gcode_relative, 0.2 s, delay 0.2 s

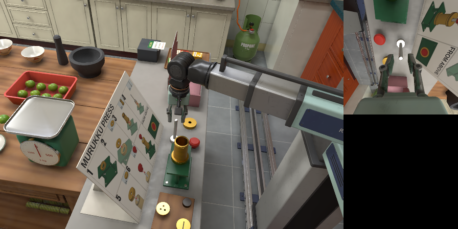R -189 -613 134, 0 0 -100, 14 -99 0, 36. Base. Camera 506 -571 826, -71 -6 -70, -14 99 5

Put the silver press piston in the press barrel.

G91 G1 X-0.4 Y-0.5 Z-3.8
